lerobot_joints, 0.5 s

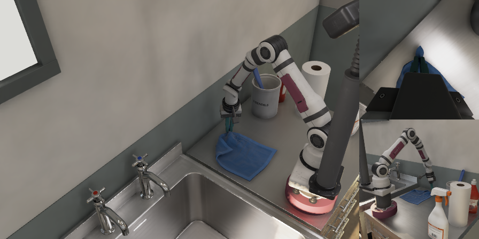R joints 21 42 108 -22 26 45, 388 -173 25, 10 -14 -98, -85 -52 -1, 5. Camera -69 873 1038, 43 -64 -64, -86 -51 -7
{"j1.pos": 20.7, "j2.pos": 42.2, "j3.pos": 107.9, "j4.pos": -21.9, "j5.pos": 25.8, "j6.pos": 45.2, "grip.pos": 6}

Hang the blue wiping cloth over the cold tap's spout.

{"j1.pos": 13.9, "j2.pos": 20.8, "j3.pos": 119.3, "j4.pos": -23.8, "j5.pos": 30.9, "j6.pos": 41.8, "grip.pos": 0}
